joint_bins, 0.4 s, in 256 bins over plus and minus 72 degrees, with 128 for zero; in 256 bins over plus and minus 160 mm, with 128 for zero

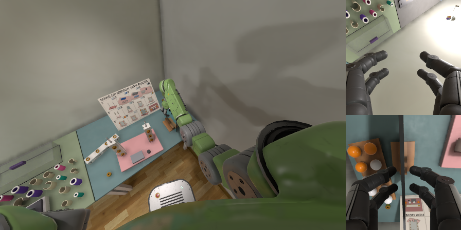R joints -7 23 31 49 133 128 33, 604 -131 964, 0 -2 -100, -31 95 -1, 22, tips 19 -19 146, 18 19 146, -18 19 146, -18 -19 147. L joints 79 25 59 57 157 119 -25, 270 806 1314, 40 60 -69, -8 78 63, 56, tips 19 36 147, 18 -36 146, -18 -36 147, -18 35 147. Torso joints 827. Base. Camera 103 -17 1663, 55 -16 -82, -27 -96 0

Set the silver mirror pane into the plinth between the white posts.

128 128 125 128 131 123 131 16 128 134 128 128 124 128 128 124 128 128 133 128 128 128 128 128 128 128 128 113 128 128 128 128 128 128 128 128 128 128 128 128 128 128 128 128
